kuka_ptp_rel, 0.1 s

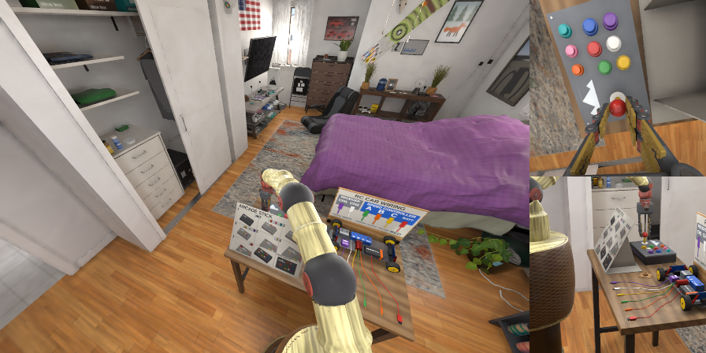R joints -13 56 17 52 0 54 -46, 797 176 119, 1 0 -100, -86 51 -1, 32. Torso joints 261. Base. Camera 69 194 1021, 75 0 -66, 0 -100 0

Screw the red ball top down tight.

PTP_REL {A1 0.06, A2 -0.16, A3 0.09, A4 0.12, A5 0.16, A6 -0.15, A7 11.44}
GRIP(23.8)
